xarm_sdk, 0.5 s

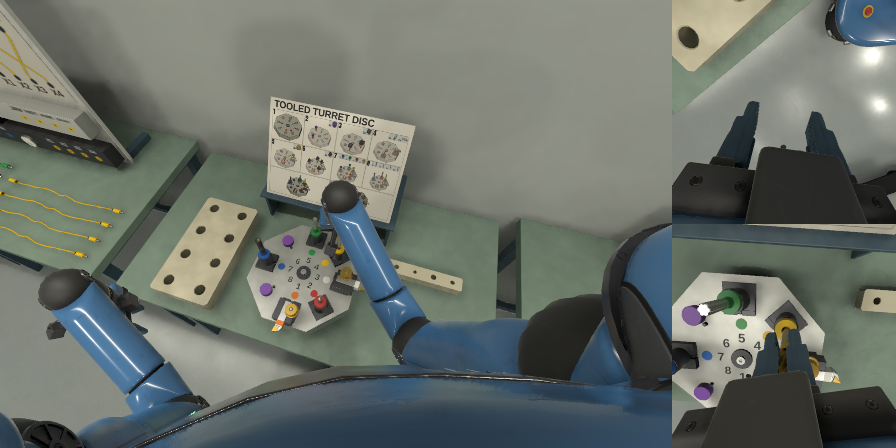R 503 -106 1027, 20 -5 -98, -25 -97 0, 11. L 375 424 997, 0 0 -100, -97 -25 0, 52. Base. Head -11 58. Camera 97 -14 1742, 52 -10 -85, -20 -98 0
right.set_servo_cartesian([503.3, -106.4, 1026.7, -179.9, -12.0, -14.6])
right.set_gripper_position(102)
left.set_servo_cartesian([374.7, 423.8, 996.5, -179.9, -0.1, -75.3])
left.set_gripper_position(466)
base.move(0.0, 0.0, 0.0)
head.move(-11.4, 58.2)

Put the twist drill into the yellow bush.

right.set_servo_cartesian([502.8, -105.8, 993.2, -180.0, -12.0, -14.5])
right.set_gripper_position(0)
left.set_servo_cartesian([374.8, 424.1, 996.3, -179.9, -0.2, -75.3])
base.move(0.0, -0.1, 0.0)
head.move(-11.3, 58.2)
